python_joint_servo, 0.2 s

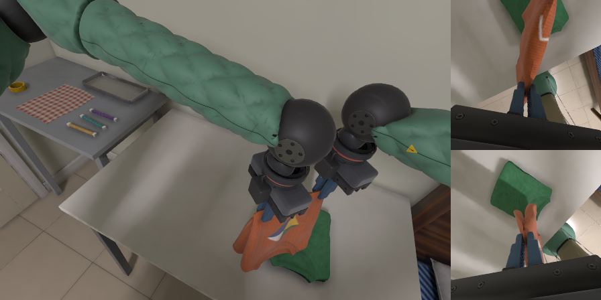R joints 121 55 -110 121 -72 87 107, 642 -245 311, 0 0 -100, -71 -70 0, 7. L joints 113 16 -95 116 110 -82 53, 540 -146 311, 0 0 -100, -71 -71 0, 8. Torso joints 588. Base. Camera 287 -124 711, 67 20 -71, 36 -93 9
right.servo_j([2.113, 0.964, -1.912, 2.109, -1.263, 1.512, 1.875])
right.gripper.move(0.007)
left.servo_j([1.971, 0.275, -1.658, 2.022, 1.919, -1.433, 0.919])
left.gripper.move(0.008)
torso.move(0.588)
base.move(0.000, 0.000, 0.000)

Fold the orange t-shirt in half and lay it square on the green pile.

right.servo_j([2.149, 1.014, -1.940, 2.146, -1.264, 1.524, 1.983])
left.servo_j([1.957, 0.255, -1.641, 2.011, 1.912, -1.446, 0.814])
left.gripper.move(0.005)
